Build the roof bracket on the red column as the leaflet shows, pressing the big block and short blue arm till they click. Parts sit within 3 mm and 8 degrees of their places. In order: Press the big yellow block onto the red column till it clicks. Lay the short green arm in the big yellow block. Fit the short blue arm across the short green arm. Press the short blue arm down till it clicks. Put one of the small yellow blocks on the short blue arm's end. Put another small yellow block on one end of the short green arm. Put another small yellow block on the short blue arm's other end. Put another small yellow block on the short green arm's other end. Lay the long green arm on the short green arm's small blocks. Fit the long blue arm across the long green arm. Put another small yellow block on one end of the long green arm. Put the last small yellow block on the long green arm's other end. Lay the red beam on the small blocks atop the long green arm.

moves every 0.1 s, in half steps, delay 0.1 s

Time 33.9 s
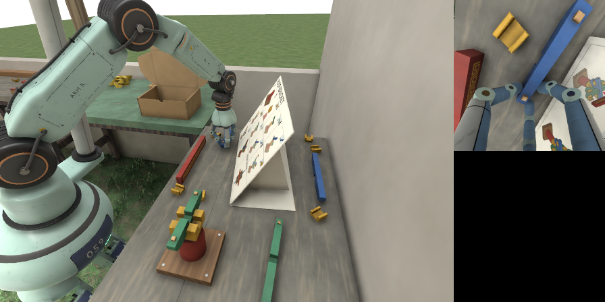C535 R493626443500600500595499469026t500479647i518511647m481511647e444514391

Rt500499500i500500499m504497500
Rm505497500
Rm505497499
Ri501500500m503498499
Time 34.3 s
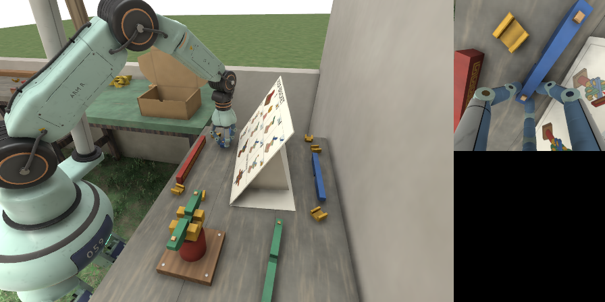C535 R493626443500600500595499469024t500477647i517510646m486509647e444514391

Rt500510496i491494496m509494495
Rt500518492i481489490m517489489
R500496500t500523488i475485484m523485483
R500480500i482487487m519485485
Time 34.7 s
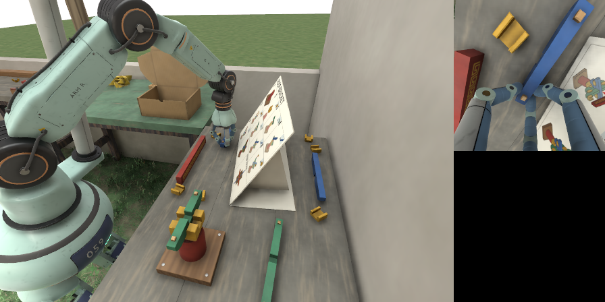C535 R493626443500600500595499469011t500480646i507508642m495508643e444514391

R500464500t500524488i489487491m512484489
R500458500t500523488
R500464500501500502500t500522489i490486492m511483490
R500478500
